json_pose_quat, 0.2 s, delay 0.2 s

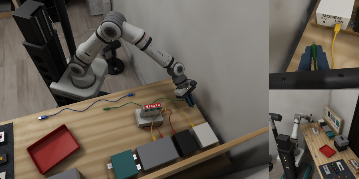R 751 -75 97, 65 -35 -68, -52 -85 -6, 10. Base. Camera 499 -635 940, -7 55 -84, 96 26 9
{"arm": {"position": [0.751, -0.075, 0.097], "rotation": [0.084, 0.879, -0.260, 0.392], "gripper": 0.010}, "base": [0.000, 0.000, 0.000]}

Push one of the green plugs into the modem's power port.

{"arm": {"position": [0.798, -0.118, 0.065], "rotation": [0.169, 0.824, -0.404, 0.360], "gripper": 0.000}}
